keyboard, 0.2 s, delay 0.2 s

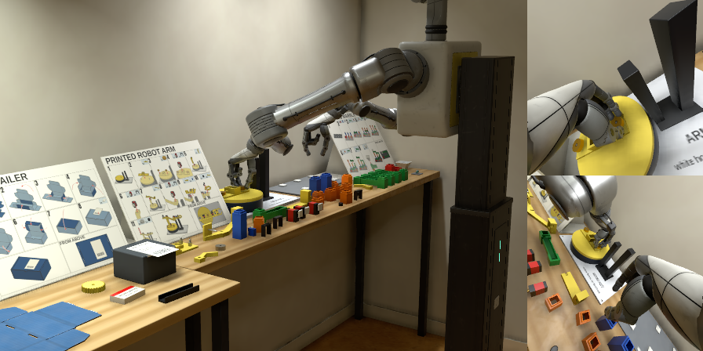R 187 412 2493, 0 100 0, -99 0 14, 20, tips 14 25 134, 17 76 135, 7 47 80, -11 43 71. L -77 517 2418, -1 100 0, 85 1 -53, 18, tips 16 -34 133, 25 -67 135, 7 -69 134, -11 -44 67. Base. Camera 604, 0 20 98, 100 0 0

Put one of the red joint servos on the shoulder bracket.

L> r1 e15 x15 ring 0 -1 -1
